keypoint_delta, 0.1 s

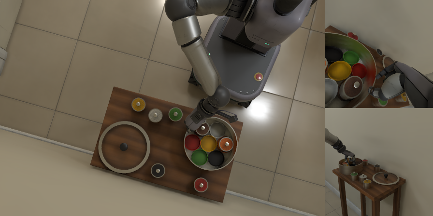R 118 1291 81, 4 100 -4, -77 0 -64, 15, tips 12 21 104, 13 59 105, 5 37 58, -8 34 53. Base. Camera 1388, 0 99 11, 100 0 0

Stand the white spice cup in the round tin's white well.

R447490514505499499490500505t500499500i500501500m500501503r500500502
